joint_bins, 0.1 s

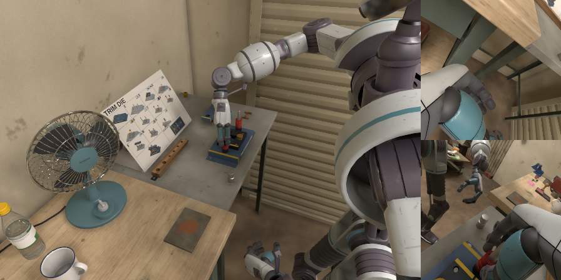R joints 71 74 -82 110 116 -62 -76, 466 -309 956, -5 4 -100, -17 99 4, 24, tips 21 35 153, 34 79 155, 9 79 155. L joints -16 49 -39 125 36 -23 77, 221 25 778, -20 -90 -39, -87 -2 49, 40, tips 21 -27 153, 30 -88 155, 6 -88 154. Torso joints 559. Base. Camera 211 596 1695, 26 -74 -62, -95 -31 -4

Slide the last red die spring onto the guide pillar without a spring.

128 128 128 128 128 129 129 63 128 125 128 128 131 128 128 131 128 128 128 128 128 128 128 128 87 128 128 128 128 128 128 128 128 128 128 128 128 128
